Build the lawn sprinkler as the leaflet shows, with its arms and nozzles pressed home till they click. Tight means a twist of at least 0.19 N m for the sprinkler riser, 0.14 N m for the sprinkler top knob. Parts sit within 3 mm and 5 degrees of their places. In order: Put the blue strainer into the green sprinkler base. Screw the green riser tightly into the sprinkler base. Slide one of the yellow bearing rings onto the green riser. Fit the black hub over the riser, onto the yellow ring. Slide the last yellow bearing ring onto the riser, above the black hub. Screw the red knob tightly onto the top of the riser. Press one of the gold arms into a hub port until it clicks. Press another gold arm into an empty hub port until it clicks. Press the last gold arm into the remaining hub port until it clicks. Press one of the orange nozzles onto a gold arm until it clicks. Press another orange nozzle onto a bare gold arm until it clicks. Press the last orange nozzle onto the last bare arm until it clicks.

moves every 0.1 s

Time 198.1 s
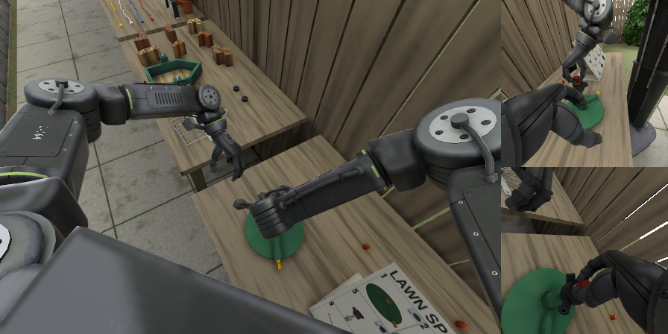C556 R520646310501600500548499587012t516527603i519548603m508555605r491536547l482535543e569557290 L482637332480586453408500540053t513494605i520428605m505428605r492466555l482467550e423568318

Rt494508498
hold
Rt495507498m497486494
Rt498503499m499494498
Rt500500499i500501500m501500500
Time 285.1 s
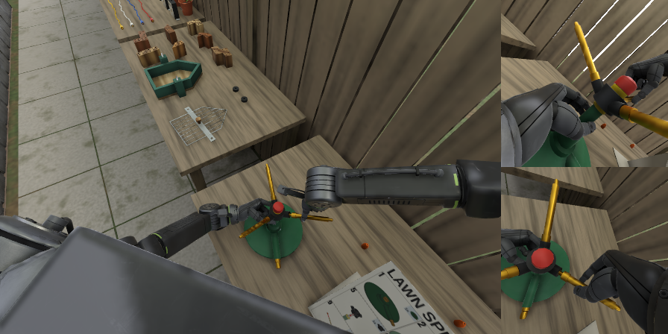C556 R538648306489592463539538584002t514529605i513550606m506537556r492535550l482534545e597564277 L519669312586504449449501414016t513475604i520447605m506446605r491464547l482465543e435624268

hold
R497500499
R494502500t500505499i501495499
Rt500502500i500498500
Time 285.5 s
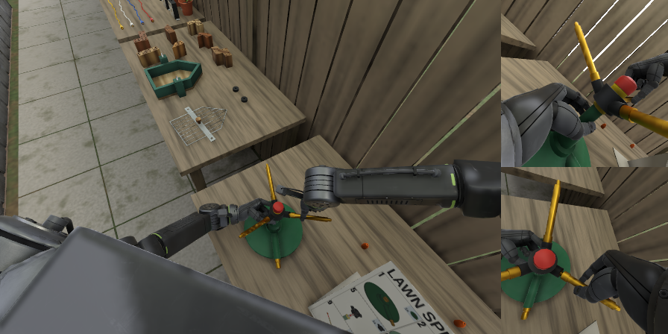C556 R537649306489592463539538584002t514529605i513550606m506537556r492535550l482534545e596565277 L519669312586504449449501414016t513475604i520447605m506446605r491464547l482465543e434624268

R496501500501500500500t500499500i500501500
R497502500504503504500t500498500
R496503500506507508500i500502499
R495505499508510512500t500497500i500502500
